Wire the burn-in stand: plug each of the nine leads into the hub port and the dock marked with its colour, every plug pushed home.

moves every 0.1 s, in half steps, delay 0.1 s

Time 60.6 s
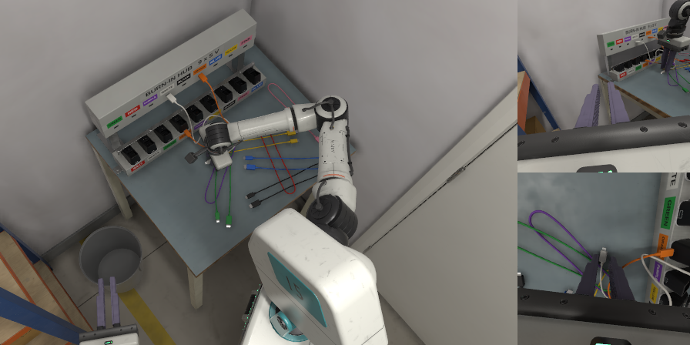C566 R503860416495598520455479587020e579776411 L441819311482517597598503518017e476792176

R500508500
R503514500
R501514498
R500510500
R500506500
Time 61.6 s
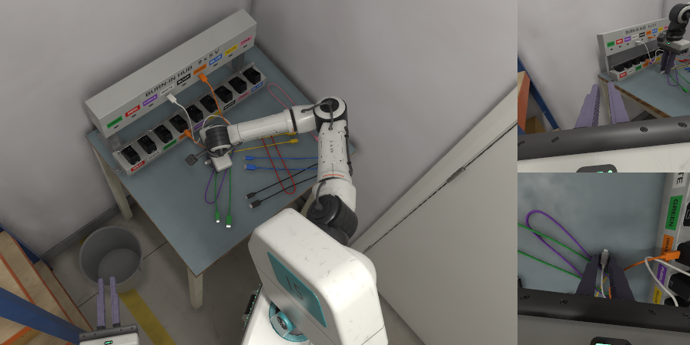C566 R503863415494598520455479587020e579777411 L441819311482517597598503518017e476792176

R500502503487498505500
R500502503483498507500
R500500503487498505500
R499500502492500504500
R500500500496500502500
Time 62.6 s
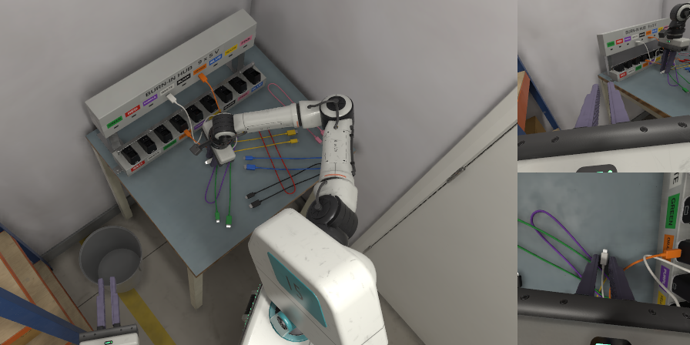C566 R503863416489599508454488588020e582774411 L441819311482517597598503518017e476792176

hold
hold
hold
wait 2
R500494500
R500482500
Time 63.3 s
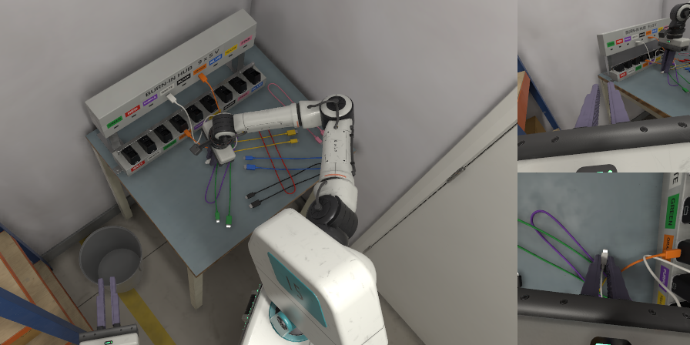C566 R503863416489599508454488588012e582774411 L441819311482517597598503518017e476792176

R498456499500502500500
R496434499500506500500
R483430496497520500500
R470440491494536501500
R453464486493554503500
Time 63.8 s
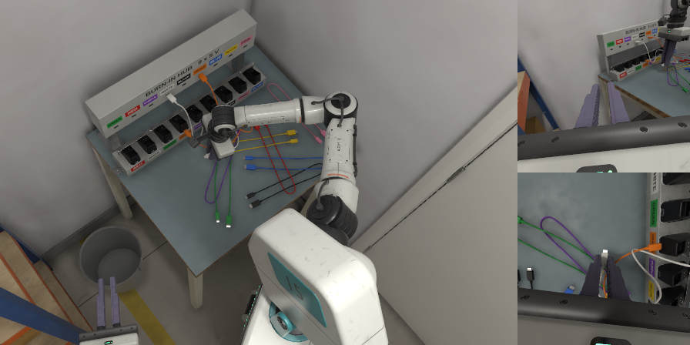C566 R501849415490599508464489593012e581772412 L441819311482517597598503518017e476792176

R441484483494570505500e443522501
R436496479494576505500e438526498
R435498481495576507500
R437502482496578509500
R437502482497578510500
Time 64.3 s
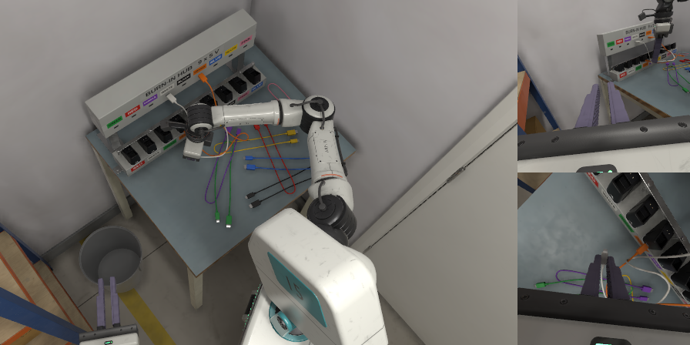C566 R484845410490599508530495595012e564780411 L441819311482517597598503518017e476792176

R440502484499570509500
R446502489500560507500
R457508499500542507500
R469514510499524504500
R477518518
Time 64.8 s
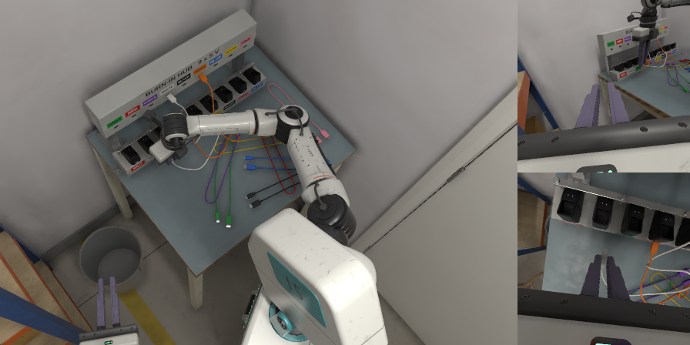C566 R470847408489599513575500567012e552785407 L441819311482517597598503518017e476792176

R481518521
R486514517
R491508509
R493504500
R492500494
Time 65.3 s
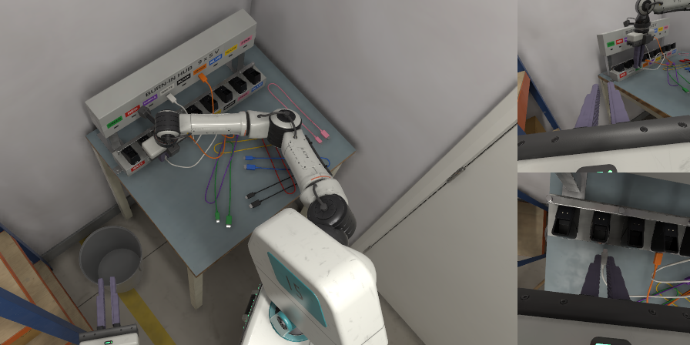C566 R466850412489599513576500565012e549786405 L441819311482517597598503518017e476792176

R490500490
R488500489
R491500491
R495500497500502500500
hold
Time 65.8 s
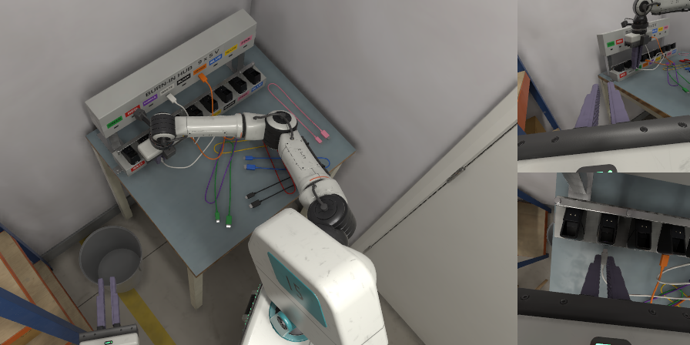C566 R464850409489599513576500565012e546787404 L441819311482517597598503518017e476792176

hold
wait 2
R497500505
R493500507
R491500509
R490500510502500501500
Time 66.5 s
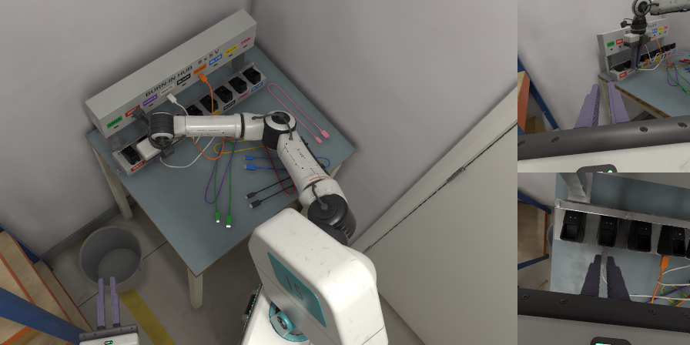C566 R463851410489599513576500564012e545786404 L441819311482517597598503518017e476792176

R490500510503500502500
R487498515
R483498520504500505500
R481498523505500506500
hold
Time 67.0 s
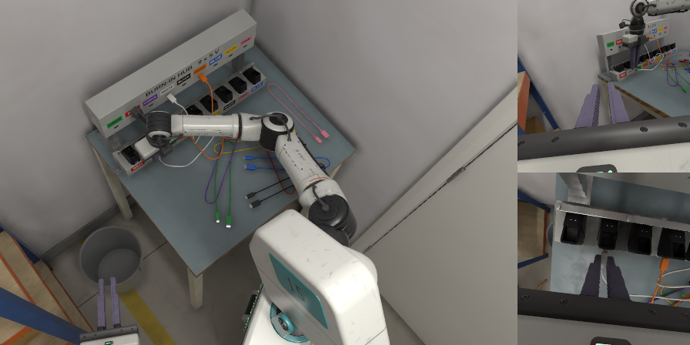C566 R462851411491599512576499565012e543786403 L441819311482517597598504518017e476792176

hold
R483500520
R486500517505500506500
R489498512
R491498509
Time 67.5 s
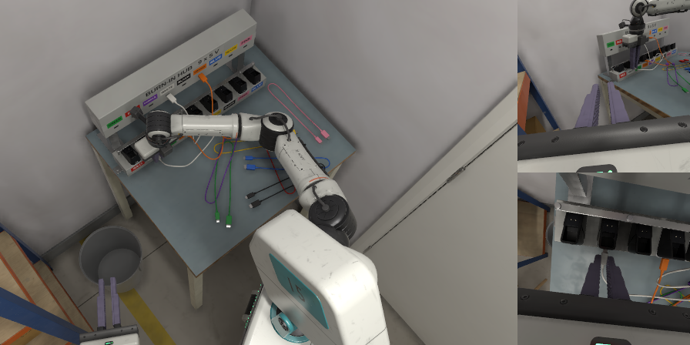C566 R462851411491599512576499565012e544786404 L441819311482517597598503518017e476792176

R497498505502500504500
R499498502
R502498497
R505498493
R506500495
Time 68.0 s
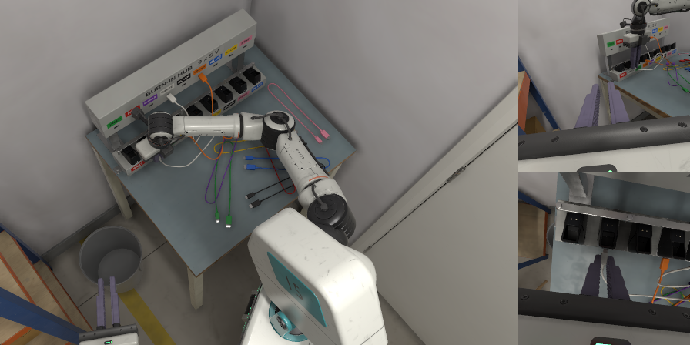C566 R463850410489598513576500565012e545786404 L441819311482517597598503518017e476792176

hold
hold
hold
R495496504498502499500
R490494507497502498500
R489496509498500499500
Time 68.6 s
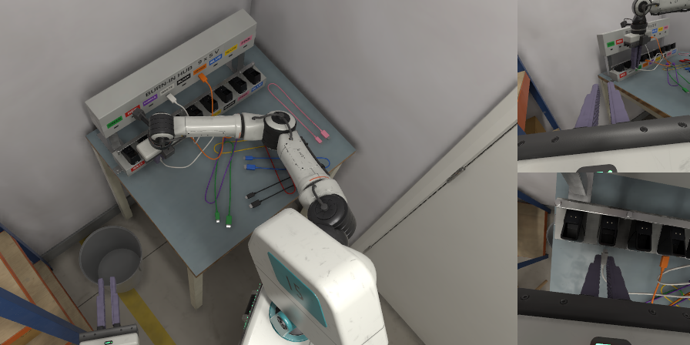C566 R463850410490599512577500564012e544786404 L441819311482517597598503518017e476792176

R490496510502500504500
R493498510
hold
R494498508503500502500
hold
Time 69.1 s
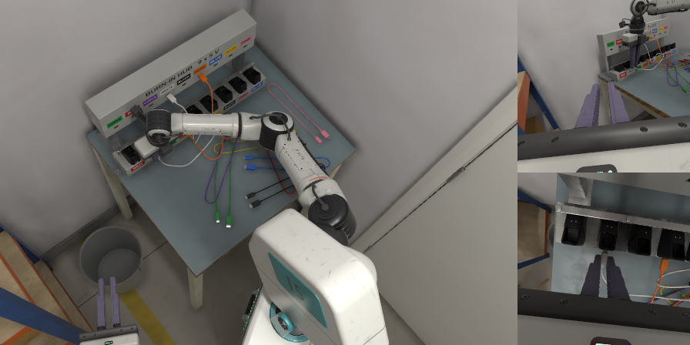C566 R462850411490599511576500565012e544786404 L441819311482517597598503518017e476792176

hold
R489498512
R486498517
hold
hold
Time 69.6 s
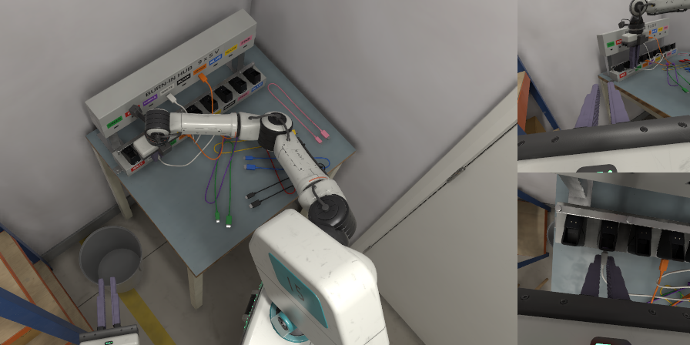C566 R462850411491599511576500565012e542786403 L441819311482517597598504518017e476792176

hold
R484498518505500506500
R482498522507500507500
R481498523
hold
hold
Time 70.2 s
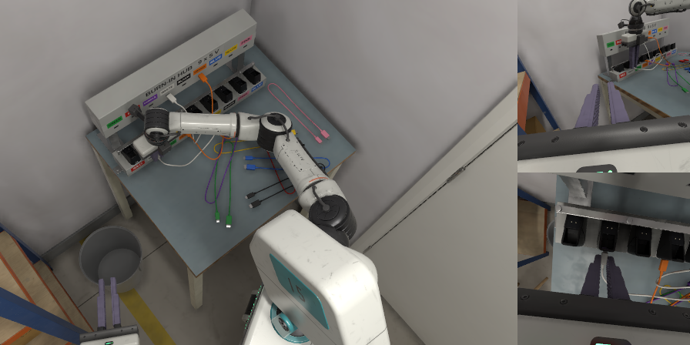C566 R462850411492599510576499565012e542786403 L441819311482517597598504518017e476792176

R479498527509502509500
R476498530510502510500
R479498527
hold
hold
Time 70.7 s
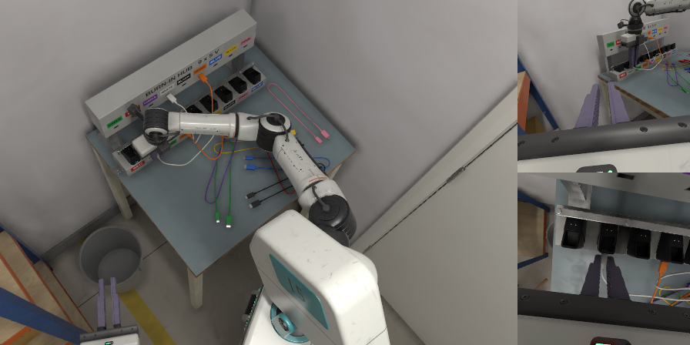C566 R461850412492599512576499565012e542786403 L441819311482516597598504518017e476792176

R487498515504500508500
R494500508504500505500
R499500502502500504500
R502500497500500503500
hold
R502500497
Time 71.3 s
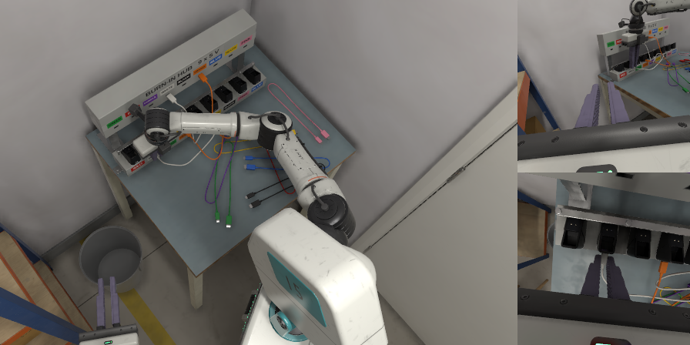C566 R461850412490599512576500565012e543786404 L441819312482517597598503518017e476792176

hold
hold
R500500500
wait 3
R501500498500500500510
R502500497500500500508
hold
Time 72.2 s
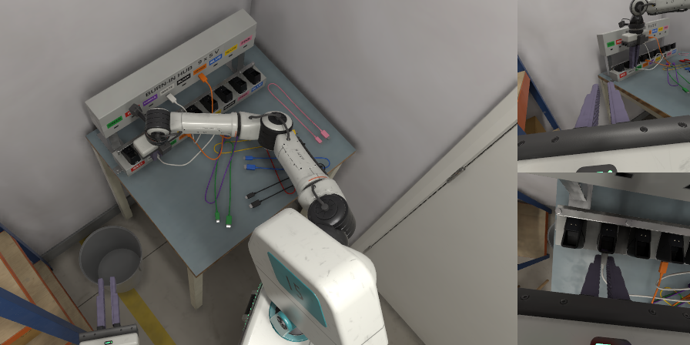C566 R461850412490599512576500565012e543786404 L441819311482517597598503518017e476792176

R503500495
R501500498
hold
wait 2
R501498498
R502494497
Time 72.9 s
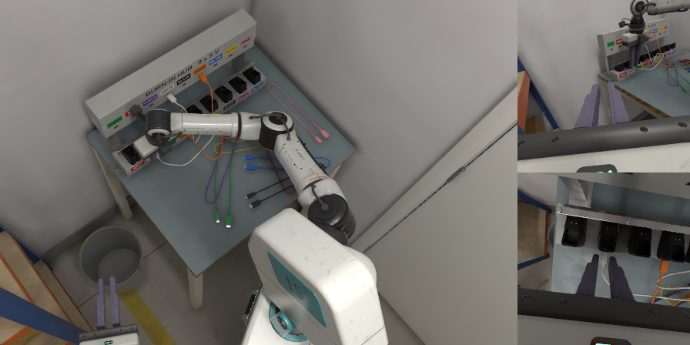C566 R462850411490599512576500565020e544786404 L441819311482517597598503518017e476792176

R506486495
R511474491500502500500
R525468493498506499500
R544474504500514497500
R566486515497522498500
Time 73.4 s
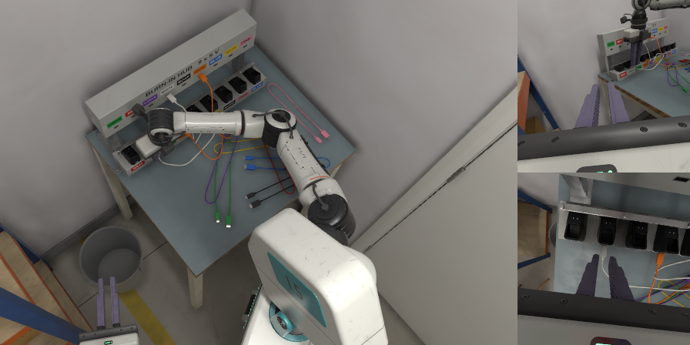C566 R466844410490599512578500562020e548784406 L441819311482517597598503518017e476792176

R588494525495532497500
R602498536493538495500
R610500539492542497500
R613502538492542497500
R613502538492542497500
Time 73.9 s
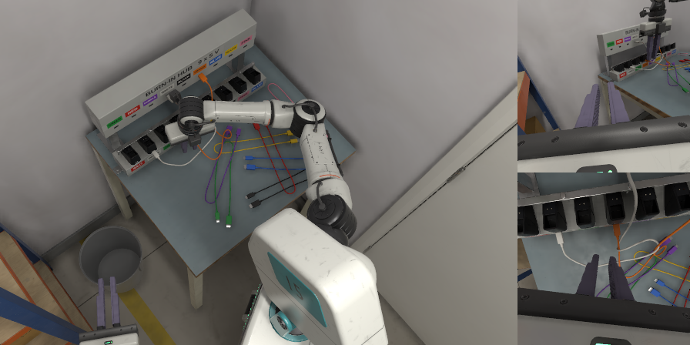C566 R492843418496600509594501533020e572777411 L441819311482517597598503518017e476792176

R611504537494542498500
R610506539494542498500
R608508538492540497500
R598510535494538498500
R575512536496532499500
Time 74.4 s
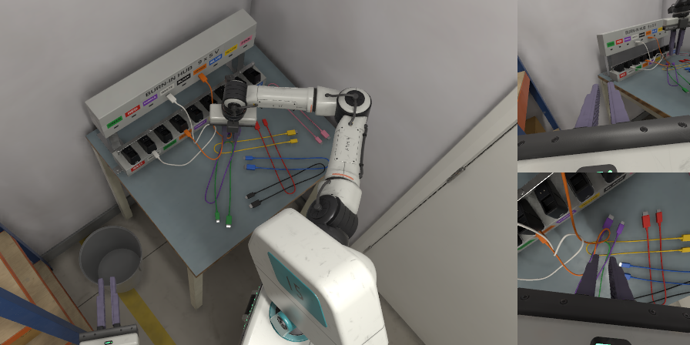C566 R522845429500600504600500494020e595759410 L441819311482517597598503518017e476792176

R538510537496520499500
R502506538497510500500
R478504541
R472502536
R478500524
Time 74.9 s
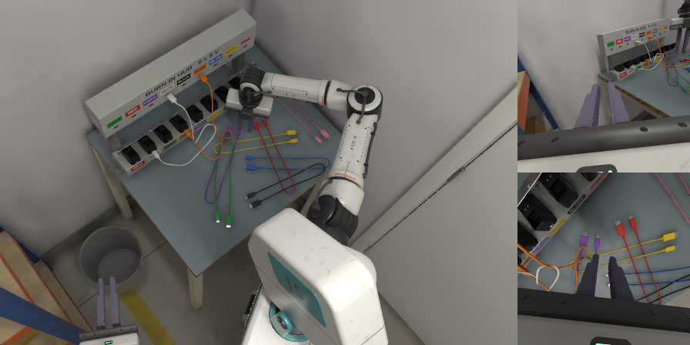C566 R526847439500600501598500480020e593762410 L441819311482517597598503518017e476792176

R491500513
R497500505
hold
hold
R500504500503500500500
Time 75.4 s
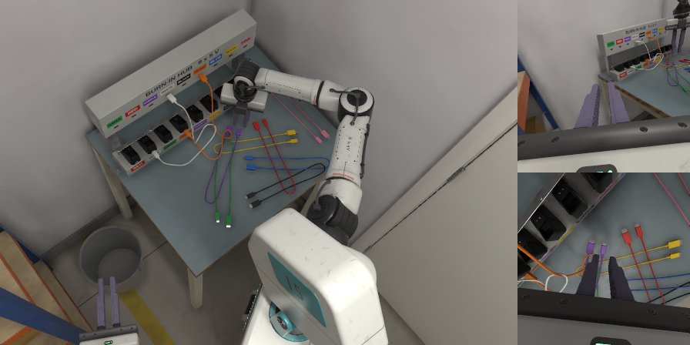C566 R524847441500600501598500481020e591764411 L441819311482517597598503518017e476792176

R500510500504500498500
R500522500504500498500
R498536499506500499500
R500548500
R500556500
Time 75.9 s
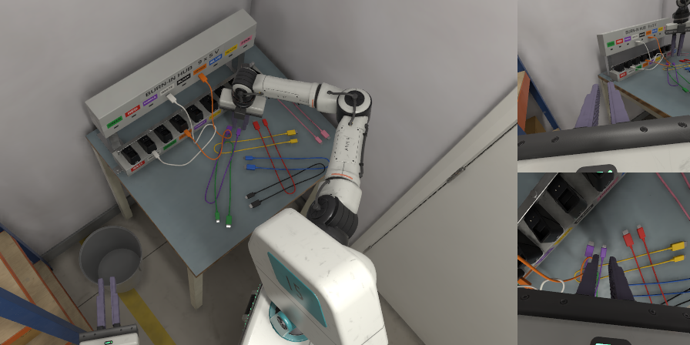C566 R524854441501600505598500481020e590766411 L441819311482517597598503518017e476792176

R499552502
R500542500
R501526498
R500514500
hold
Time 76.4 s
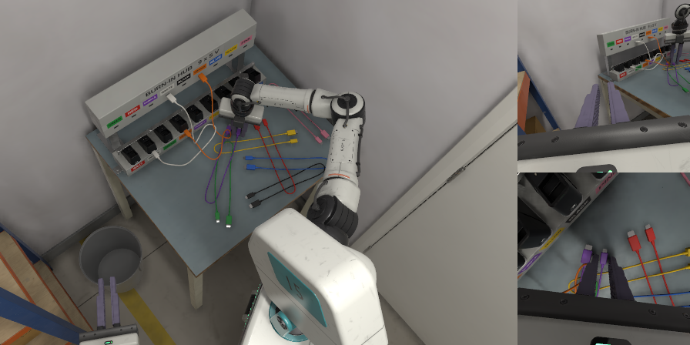C566 R524864441501600505598500481020e588770411 L441819311482517597598503518017e476792176

hold
R500498500500500500480
hold
hold
hold
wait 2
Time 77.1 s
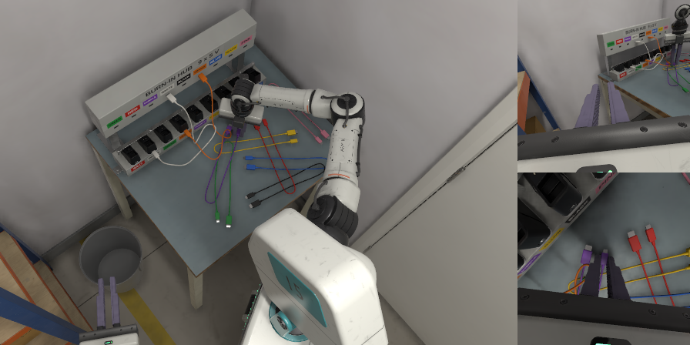C566 R524864442501600505598500481012e588770411 L441819311482517597598503518017e476792176

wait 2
R500492500
R500480500
R500454500
R498430499
R497426500500496500500
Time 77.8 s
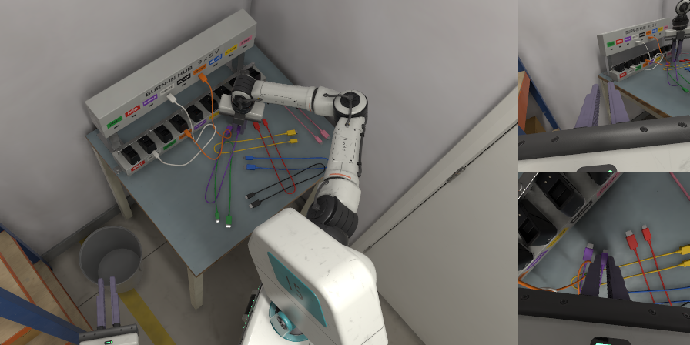C566 R524854442501600505598500481012e590766411 L441819311482517597598503518017e476792176

R494438498498488499500
R483462496498470499500
R470484494500450500500
R461498492502434501500
R457500492502426501500
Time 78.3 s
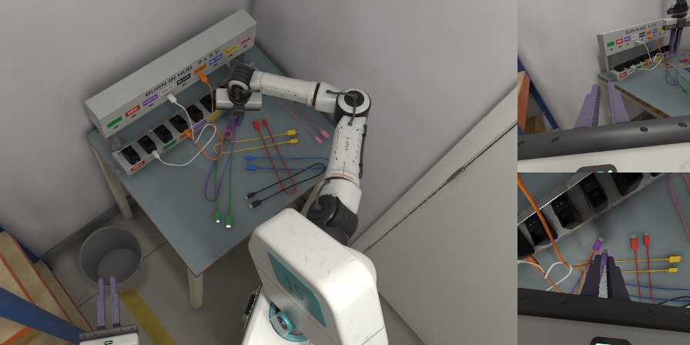C566 R518845440499600506599500517012e588767411 L441819311482517597598503518017e476792176

R457500492502426501500
R459502495502434501500
R465508505502452501500
R472514512502472501500e474516501
R477518518502488501500e474514501
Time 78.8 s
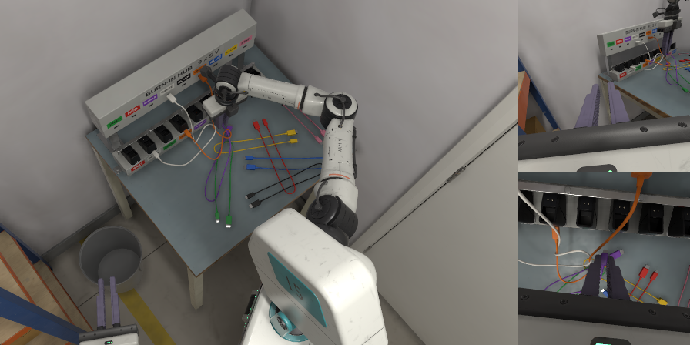C566 R508847440496600505577500563012e581773412 L441819311482517597598503518017e476792176

R481520521e473518500
R486516517500500500500e478514499
R489510509
R485504497
R482500487
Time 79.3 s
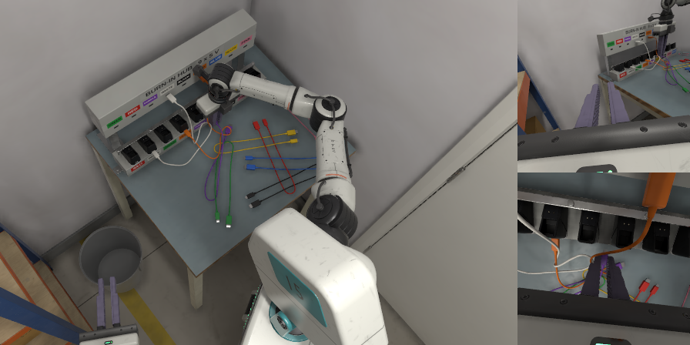C566 R503850443496600505576500564012e576776412 L441819311482517597598503518017e476792176

R475500480
R473500476
R479500481
R488500489
R493500495
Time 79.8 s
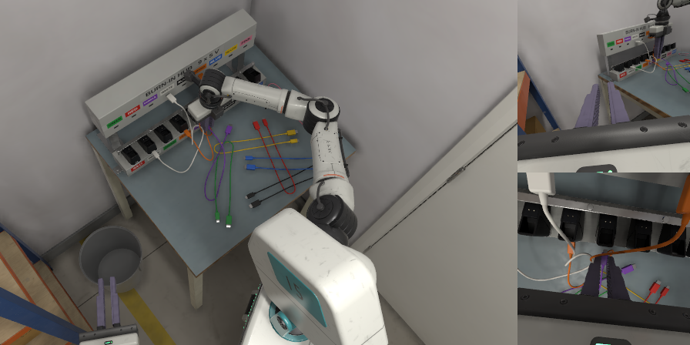C566 R498850439496600505577500564012e572778411 L441819311482517597598503518017e476792176

hold
hold
hold
R498500503
R495500507
R493500510
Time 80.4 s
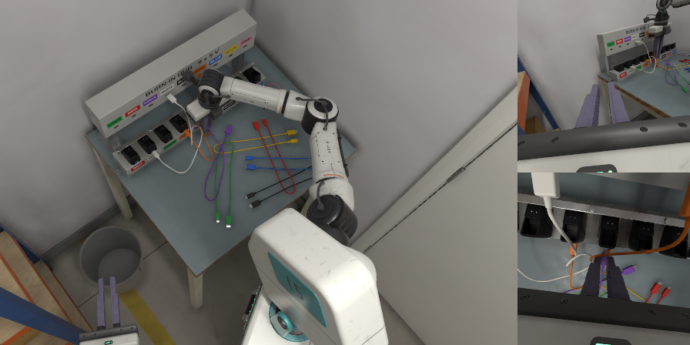C566 R497850439496600505577500564012e571778411 L441819311482517597598503518017e476792176

R493502510502500501500
R490500510503500502500
R489500512503500502500
R487500515
R484500518504500505500
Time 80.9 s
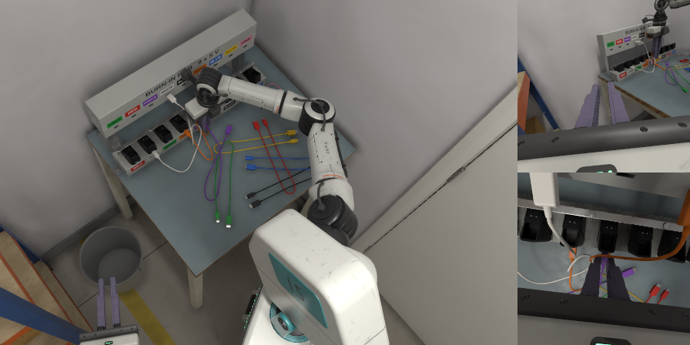C566 R496850440496600505576500565012e569779411 L441819311482517597598504518017e476792176

R482500522
R481500523507500507500
hold
hold
hold
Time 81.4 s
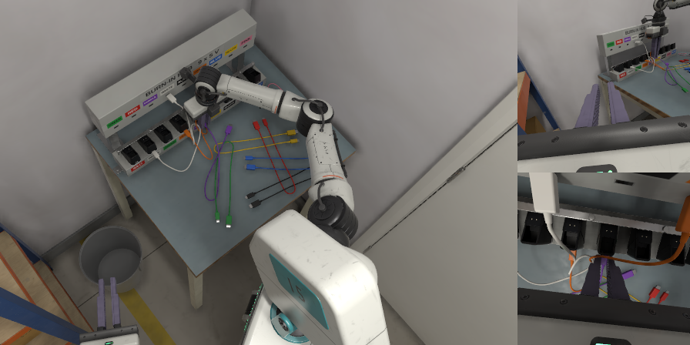C566 R496850441496600505576500565012e568780411 L441819311482517597598504518017e476792176

R491500513505500503500
R495500507503500502500
R500500500502500501500
R502500497
R503500495500500500500
hold
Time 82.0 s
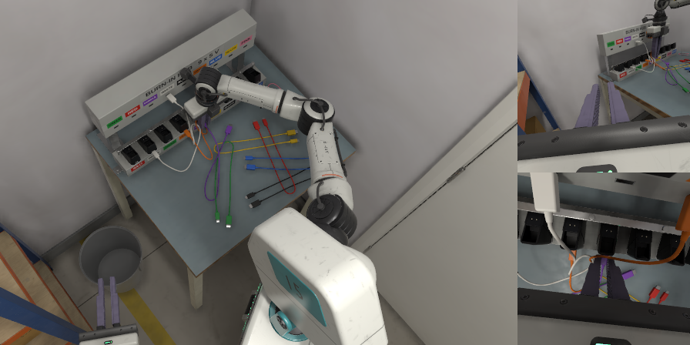C566 R496850441495600506576500565012e570779411 L441819312482517597598503518017e476792176

hold
R500500500500500500500
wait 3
R501500498500500500510
R502500497498500499508
R505500496
hold
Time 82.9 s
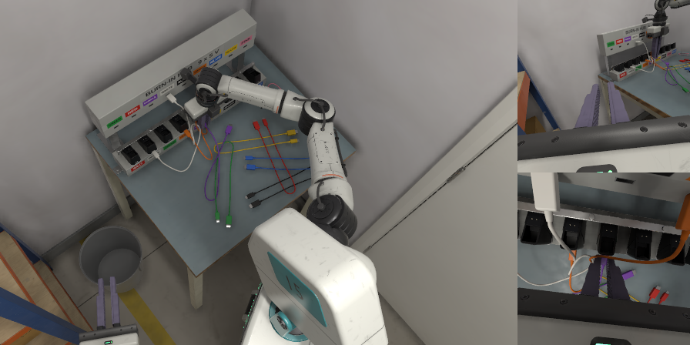C566 R496850441495600506576500565012e570779411 L441819312482517597598503518017e476792176

hold
hold
hold
hold
R500498497
R502494497
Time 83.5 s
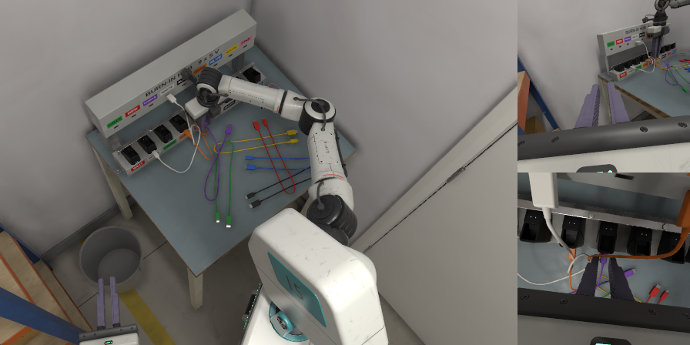C566 R496850440496600506576500565020e570779411 L441819311482517597598503518017e476792176

R505486493
R508474489500498500500
R509470480500490500500
R512474469498476499500
R513484458498460499500
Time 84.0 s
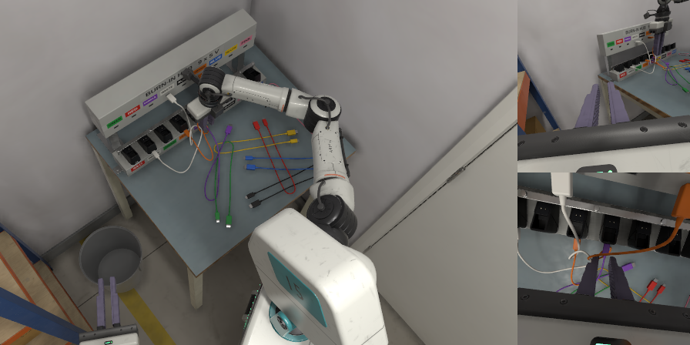C566 R499844436495600505570499571020e574776412 L441819311482517597598503518017e476792176

R511494444498444499500
R510500434498430499500
R510500431498424499500
R511500432497424500500
R511502429497424500500
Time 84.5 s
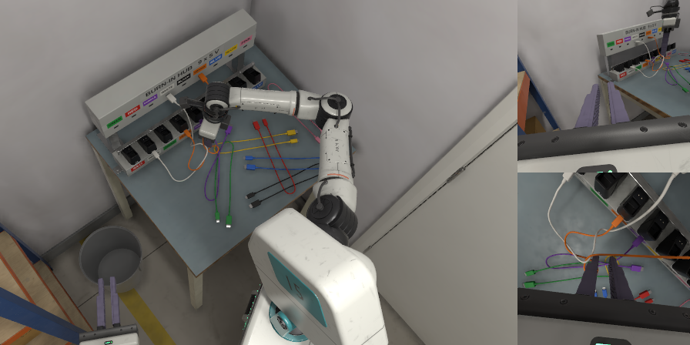C566 R502843419493600501514500599020e581772412 L441819311482517597598503518017e476792176

R511502429498422499500
R511502429498422499500
R513506430498424499500
R512514420497422498500
R512518418497420498500
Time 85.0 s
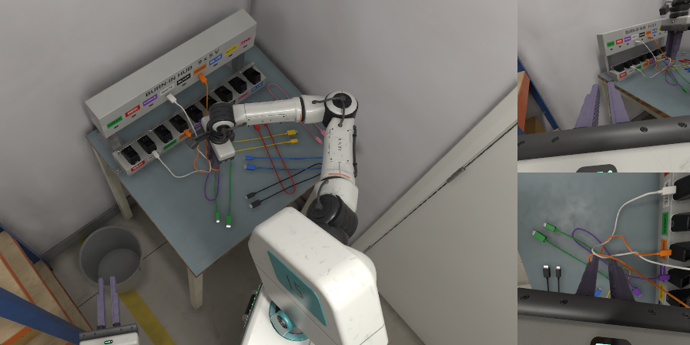C566 R505844400495600497444500583020e583772412 L441819312482517597598503518017e476792176

R510516426498422499500
R510518431498424499500
R510518431500424500500
R511516432500424500500
R512516435500426500500
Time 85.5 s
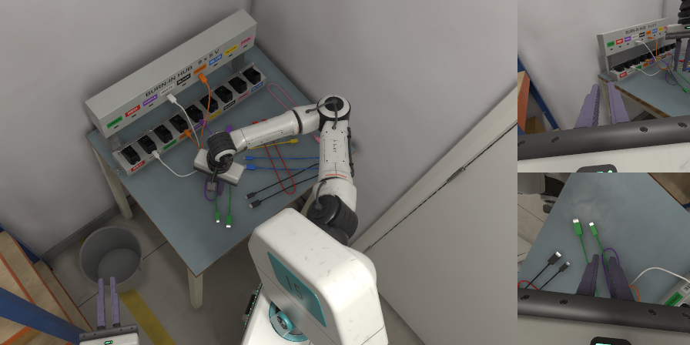C566 R508849381499600495403500524020e579777411 L441819311482517597598503518017e476792176

R508518444500436500500
R506516457500454500500
R504512473500470500500
R503506490500486500500
hold
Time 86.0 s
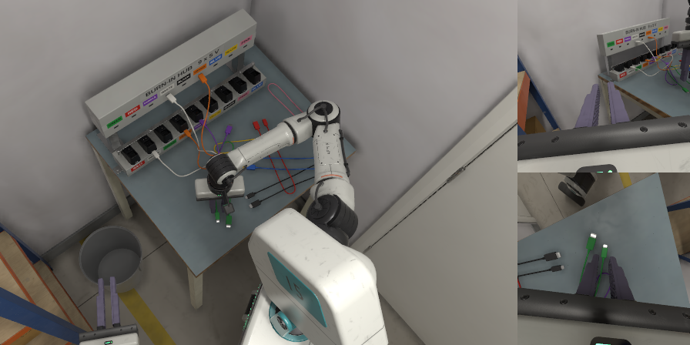C566 R509853371500600495401500485020e575781410 L441819311482517597598503518017e476792176

R500500500498500499500
hold
R500500500
hold
R500502500
R498506499
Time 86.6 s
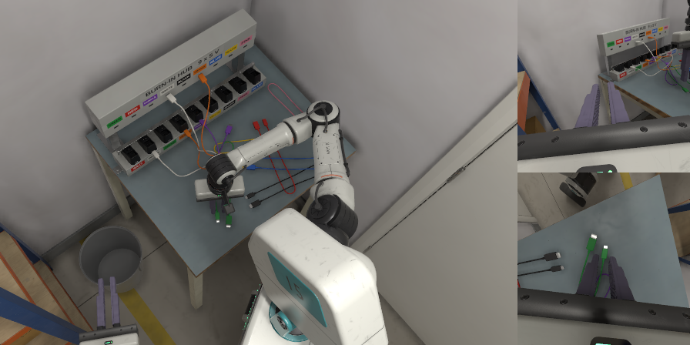C566 R509853371501600495401500485020e575781410 L441819311482517597598503518017e476792176

R498514499498500499500
R500528500
R500538500497502500500
R499540502
R500536500500500500500
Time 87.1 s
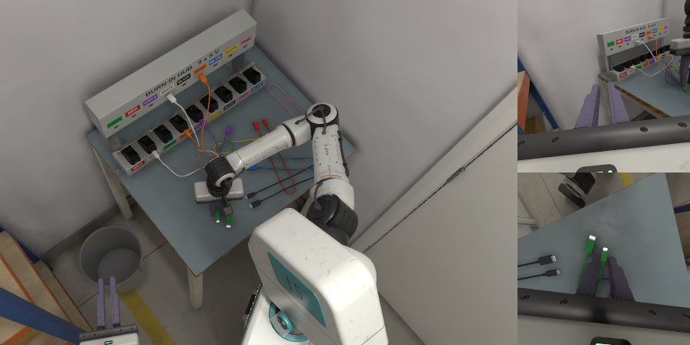C566 R509861371501600493401500486020e575784410 L441819311482517597598503518017e476792176

R500524500
R500512500
hold
hold
R500500500500500500480
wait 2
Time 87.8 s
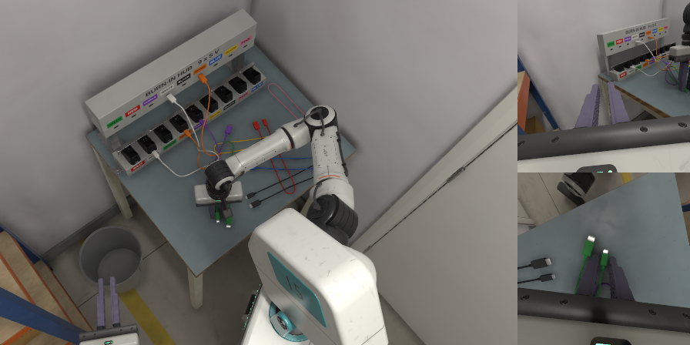C566 R509864371501600493401500485020e574785409 L441819311482517597598503518017e476792176

hold
hold
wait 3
R500494500
R499486502
R499474502500502500500
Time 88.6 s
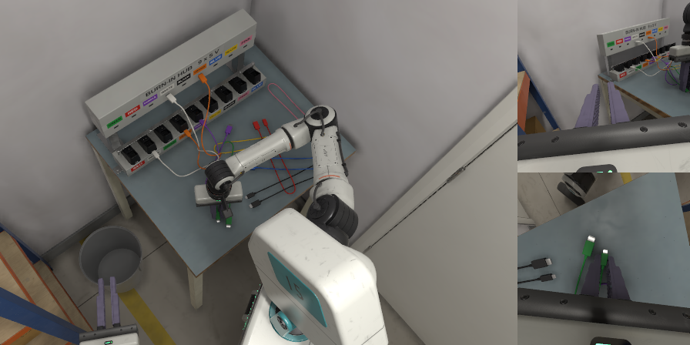C566 R509863371501600493401500485012e574785409 L441819311482517597598503518017e476792176

R498466503500506500500
R490470510500520500500e498482506
R483480520500538500500
R475488531500558500500
R471490538500570500500
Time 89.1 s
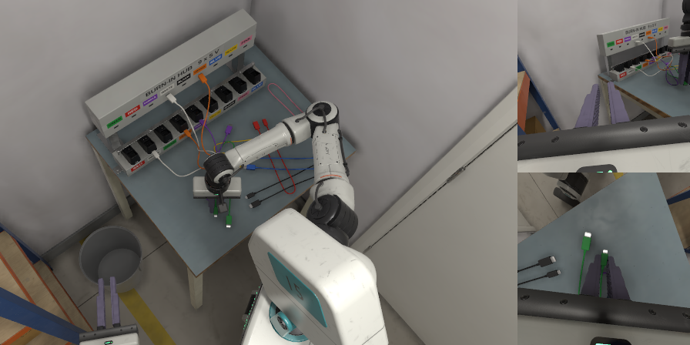C566 R506856374500600493400500507012e574781410 L441819311482517597598503518017e476792176

R466486542500576500500
R464484543502578501500
R464482543502578501500
R467482543500578500500
R467480543500580500500
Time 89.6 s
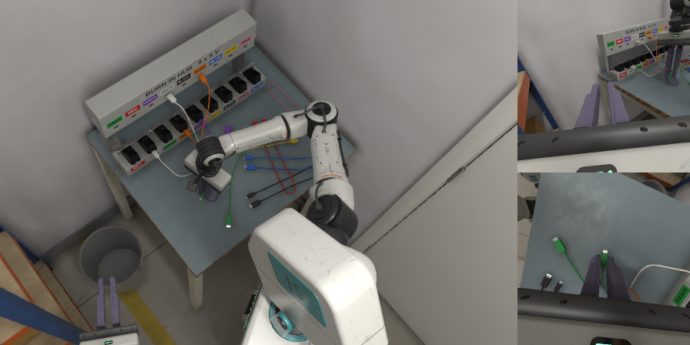C566 R497852386495600495430500572012e572782410 L441819311482517597598503518017e476792176

R467480543502580501500
R466480542502578501500
R466482542500578500500
R466484545500580500500
R466488545502580501500
